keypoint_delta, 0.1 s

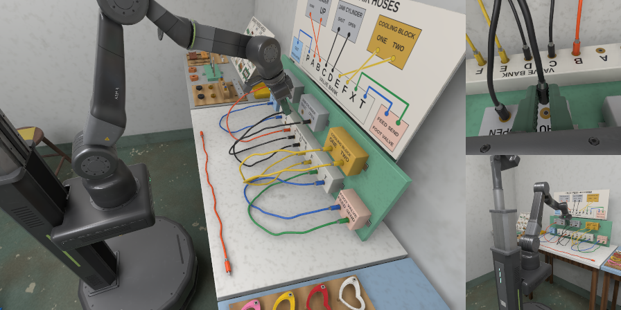R 183 439 707, 43 90 7, -18 0 98, 12. Base. Camera 1439, 0 68 74, 100 0 0

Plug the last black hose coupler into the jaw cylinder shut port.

R515505502497500515500500492 B500500500
